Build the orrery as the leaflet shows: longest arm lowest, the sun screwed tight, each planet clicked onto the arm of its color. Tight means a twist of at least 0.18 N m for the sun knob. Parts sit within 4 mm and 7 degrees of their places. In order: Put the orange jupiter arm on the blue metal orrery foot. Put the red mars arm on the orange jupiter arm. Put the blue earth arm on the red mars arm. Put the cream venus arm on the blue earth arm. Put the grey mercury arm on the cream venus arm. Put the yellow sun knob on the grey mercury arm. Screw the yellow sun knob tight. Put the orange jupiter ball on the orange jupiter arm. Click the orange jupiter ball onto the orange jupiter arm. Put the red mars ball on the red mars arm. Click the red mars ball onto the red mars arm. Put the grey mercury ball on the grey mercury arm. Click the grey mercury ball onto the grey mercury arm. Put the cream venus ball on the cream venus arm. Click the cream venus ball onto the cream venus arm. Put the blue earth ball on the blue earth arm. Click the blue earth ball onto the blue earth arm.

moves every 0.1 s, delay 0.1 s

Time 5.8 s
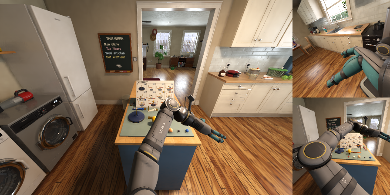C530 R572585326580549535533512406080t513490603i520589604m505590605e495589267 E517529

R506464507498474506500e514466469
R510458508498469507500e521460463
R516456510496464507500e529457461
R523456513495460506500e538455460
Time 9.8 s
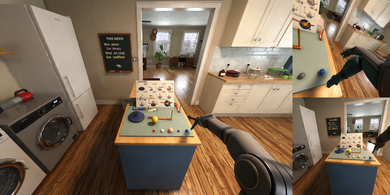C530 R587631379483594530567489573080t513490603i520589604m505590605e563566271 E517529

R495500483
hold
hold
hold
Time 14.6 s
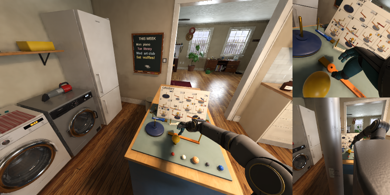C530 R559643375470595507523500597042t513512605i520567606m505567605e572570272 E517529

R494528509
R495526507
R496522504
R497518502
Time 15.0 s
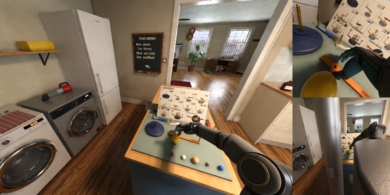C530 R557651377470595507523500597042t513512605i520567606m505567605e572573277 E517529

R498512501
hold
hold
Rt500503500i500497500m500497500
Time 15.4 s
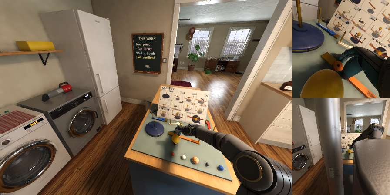C530 R556655377470595507523500597042t513512605i520567606m505567605e572575279 E517529

Rt500508500i500491500m500491500
Rt500512500i500488500m500488500
Rt500505499i500497499m500498499
Rt501515496i499493498m500494497
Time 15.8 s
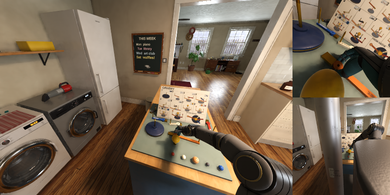C530 R556655378470595507523500597028t513518605i520559606m505559606e572575279 E517529

R500500499t502527491i498487496m500489495
Rt503532487i498483495m499485494
hold
Rt504531487i498482494m499483494
hold
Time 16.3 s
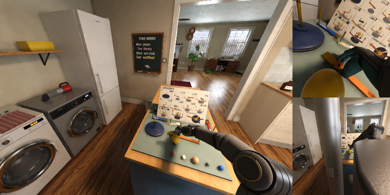C530 R556655377470595507523500597025t512522604i520559605m505559604e572575279 E517529

hold
Rt504531487
hold
R501498500
R500492500
R498483501
R493473503t504530488m501484494
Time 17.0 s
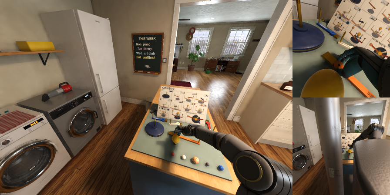C530 R556654377470595507523500597024t513522604i521559605m504559605e572574279 E517529

R487464505
R479456509500501500500
R471449512
R463445515t504529488i497484495
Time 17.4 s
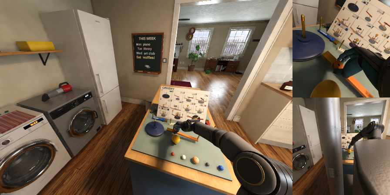C530 R552644379470595507523500597024t513521604i521558605m506559605e569572277 E517529

R457444517500501500500t504528489m499485494e478495504
R453446518
R449450520500501500500
R448456520t503528489
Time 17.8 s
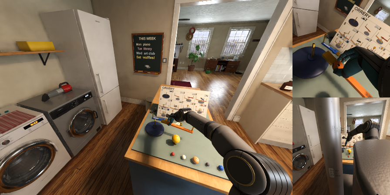C530 R538627385470595507524500597024t513521604i521559605m505558605e561570279 E517529

R448463520500501500500
R456472517
R466480513501501500500
R479488508
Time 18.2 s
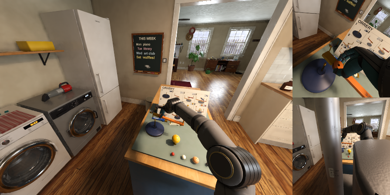C530 R525618390470595507525501597024t513521604i520559605m505558605e555572284 E517529

hold
hold
hold
hold
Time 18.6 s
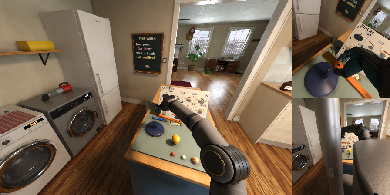C530 R521616391470595508525500597024t513521604i520559605m505558605e552574286 E517529

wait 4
R496506503500500498500
R492512506500500496500
R489519507500500494500
R490522507500500494500
R493522505
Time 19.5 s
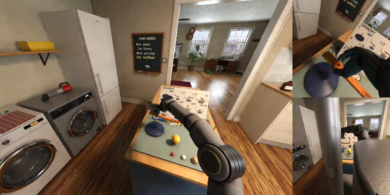C530 R519618393473596508525499597024t513521604i520559605m505558605e550575288 E517529

R496521503
R499520501
R500521500
R500525499
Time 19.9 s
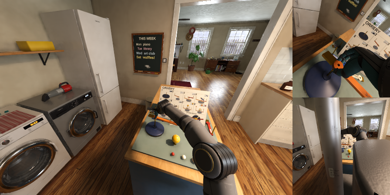C530 R517626394477597508525498597024t513521604i520559605m505558605e548577290 E517529

R501532499
R501541499
R501546500
R501542500
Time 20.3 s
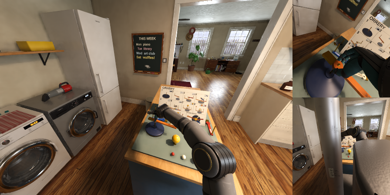C530 R517634394477597508525498597024t514521604i520558605m505558605e548578290 E517529

R501535500
R501523500
hold
hold
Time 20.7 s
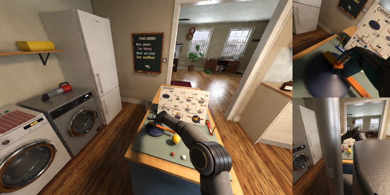C530 R517645394477597508525498597024t514521604i520558605m505558605e547580292 E517529

hold
hold
E492502
Rt501528489m500486494 E470506
E436513
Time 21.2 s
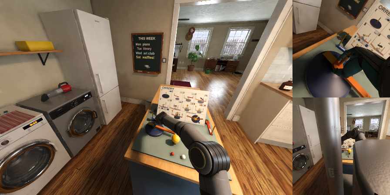C530 R515647394477597508524498597024t514521604i520558605m505558605e547580293 E517529

E401519
E373525
E360527
E363527
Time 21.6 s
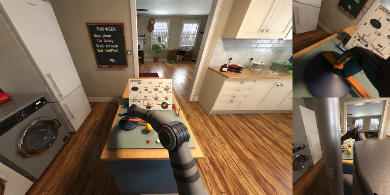C534 R451645388476597499486498599025t513521604i520558605m506558605e518578306 E495533

E383523
R501500501 E417517
hold
hold
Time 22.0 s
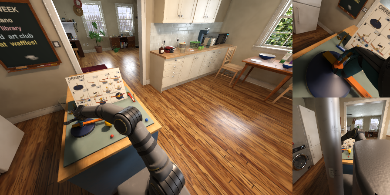C539 R383643350479597488443498582025t513521604i520558605m506558605e480576307 E468539

hold
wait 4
Rt500515496i499492498m500493498
R501500501500501500500t499500500i500499500m500499500
Rt500499500i500501500m500501500
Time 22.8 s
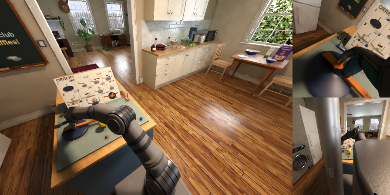C540 R378642345479597487440498580026t513519604i521558605m506558605e476576306 E466539

Rt500499500i500502500m500502500
Rt500499500i500502500m500503500
Rt500498500i500503500m500503500
R501494501t500494500i499506500m500505500
R502488502t500495500i499504500m500503500
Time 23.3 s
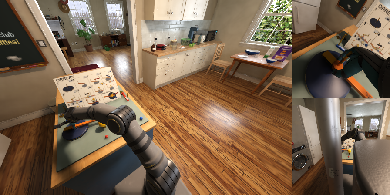C540 R378643345479597487440498580031t513517604i521561605m506561605e476576306 E466539

R504478503t499497500i499501500m500502500
R505469503t499500500
R506458503e512492502
R505448503t500501500e511492501
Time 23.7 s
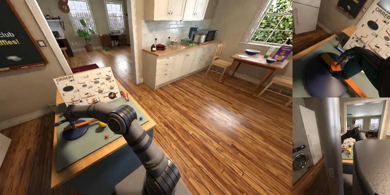C540 R379637346479597487440498580038t513513605i520564605m506564605e478574305 E466539

R503440502
R502435502
R501435501
R501440500
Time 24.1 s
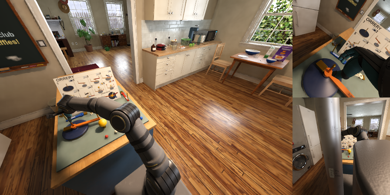C540 R379622346479597487440498580038t513514604i520564605m506564605e480572305 E466539

R501451500
R501463500
R501477500
hold
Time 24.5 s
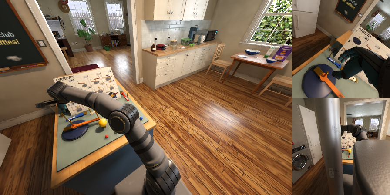C540 R379605346479597487440498580038t513514604i520564605m506564605e479572304 E466539

R501494501
hold
hold
hold
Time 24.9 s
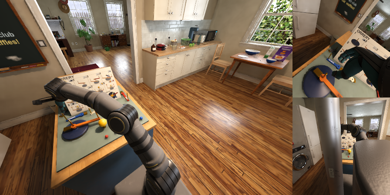C540 R379603346479597487440498580038t513514604i520564605m506564605e479572304 E466539

B500499500
B500492500
B501480500
B501464501
B501451501
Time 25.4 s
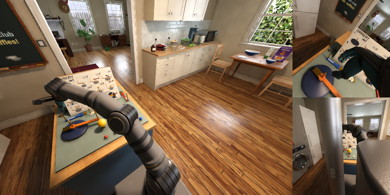C540 R380603346480597487440498580038t513514604i520564605m506564605e480572305 E466539

B500441501
B501436500
B501435500
B501438500
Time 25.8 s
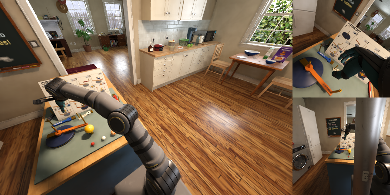C540 R380602346479597487440498580038t513514604i520564605m506564605e481572306 E466539

B501445501
B501456501
B501470500
B500486500
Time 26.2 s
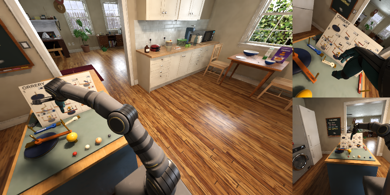C540 R379603346479597487440498580038t513514604i520564605m506564605e479573304 E466539

B500495503
B500496509
B500491516
B500486524
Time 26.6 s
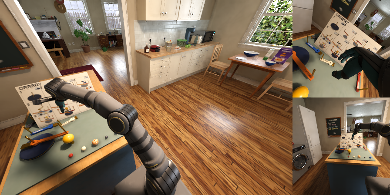C540 R380603346480597487440498580038t513514604i520564605m506564605e479572304 E466539

B500482531
B501478539
B501474546
B501470552
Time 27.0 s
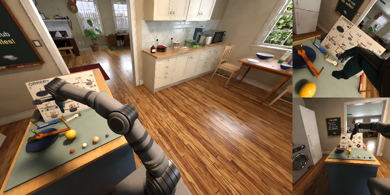C540 R380603346479597487440498580038t513514604i520564605m506564605e479572304 E466539

B502466558
B502463564
B503460570
B503458574
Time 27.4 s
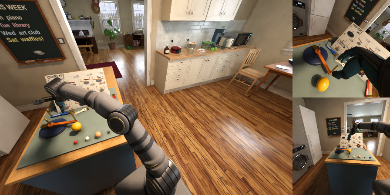C540 R380603346479597487440498580038t513514604i520564605m506564605e479572304 E466539

B503455579
B503453582
B504451586
B504449588
